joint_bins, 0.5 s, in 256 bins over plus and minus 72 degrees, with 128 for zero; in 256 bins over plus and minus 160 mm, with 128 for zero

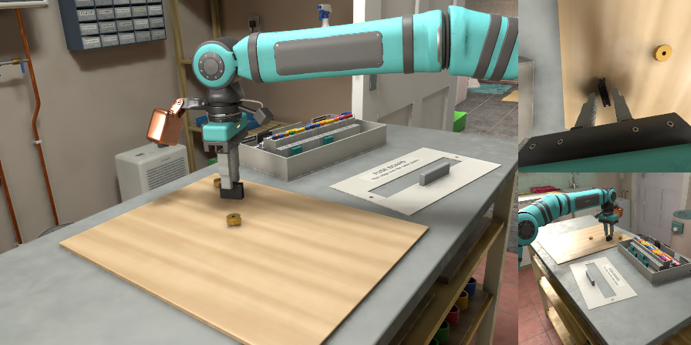R joints -26 30 64 0 86 1, 866 387 48, 0 0 -100, -42 91 0, 28. Base. Camera 236 954 377, 65 -67 -35, -73 -68 -6

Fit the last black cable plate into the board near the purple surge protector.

128 128 130 128 126 128 65 128 128 128
